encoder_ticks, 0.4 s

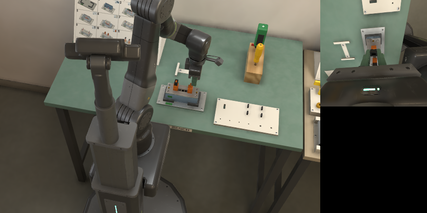R joints 22 24 112 0 44 67, 351 -192 135, 0 0 -100, -100 -1 0, 19. Torso joints 509. Base. Camera -758 -253 1432, 59 11 -80, 20 -98 2
2304,2318,3328,2044,2544,2813,19,509,0,0,2048

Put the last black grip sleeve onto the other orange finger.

2278,2317,3344,2044,2529,2839,0,509,0,0,2048
